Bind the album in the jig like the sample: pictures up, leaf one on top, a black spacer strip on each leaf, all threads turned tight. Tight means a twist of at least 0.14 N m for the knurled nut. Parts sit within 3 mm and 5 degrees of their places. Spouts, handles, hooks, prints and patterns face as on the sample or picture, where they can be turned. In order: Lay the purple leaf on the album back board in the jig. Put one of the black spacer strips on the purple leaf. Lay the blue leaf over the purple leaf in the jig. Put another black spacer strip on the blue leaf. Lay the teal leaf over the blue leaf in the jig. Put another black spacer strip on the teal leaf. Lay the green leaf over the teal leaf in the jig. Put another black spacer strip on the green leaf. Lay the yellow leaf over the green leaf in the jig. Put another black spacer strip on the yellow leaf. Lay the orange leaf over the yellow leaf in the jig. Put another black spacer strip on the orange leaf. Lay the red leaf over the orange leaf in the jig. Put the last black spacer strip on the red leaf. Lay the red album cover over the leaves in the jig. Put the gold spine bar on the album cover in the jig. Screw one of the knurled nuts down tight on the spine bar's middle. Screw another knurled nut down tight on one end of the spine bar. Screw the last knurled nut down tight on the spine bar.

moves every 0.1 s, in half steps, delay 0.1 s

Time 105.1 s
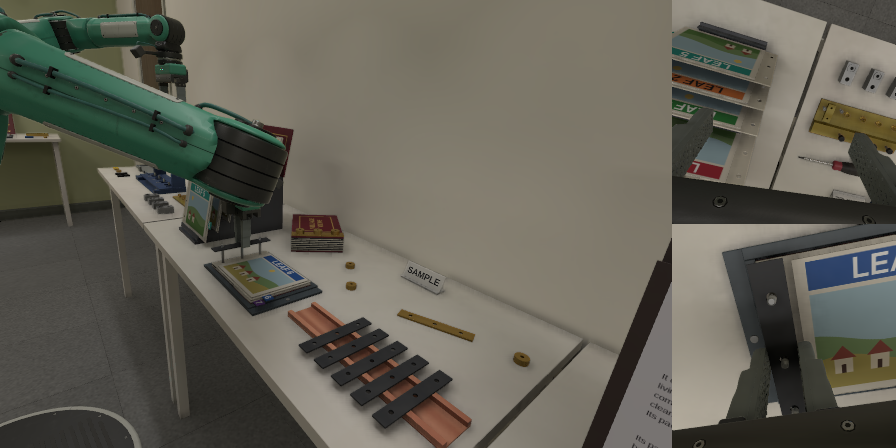C518 R446587458499600501564501423023e471521368 L378513527499600500429499570110e288461548

R499528498
R499528498501500502500
R499522498
R499514498500500500510
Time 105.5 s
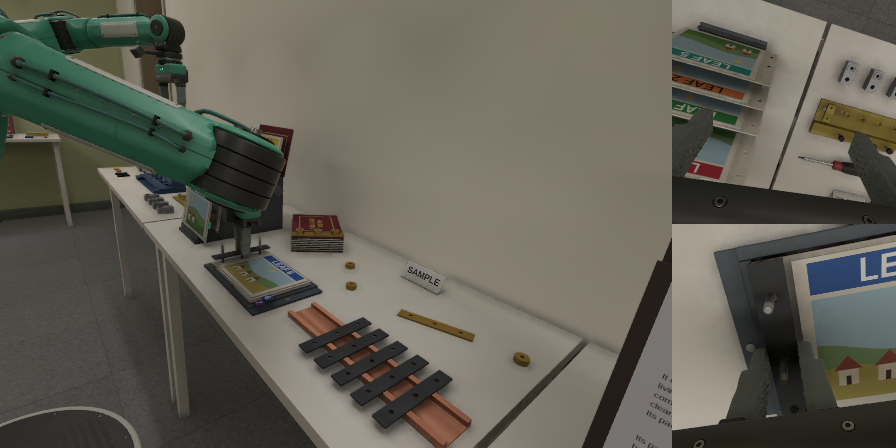C518 R446592458499600501564501423023e470524368 L378513527499600500429499570110e288461548

R497506499500500500508
hold
R499498498
hold
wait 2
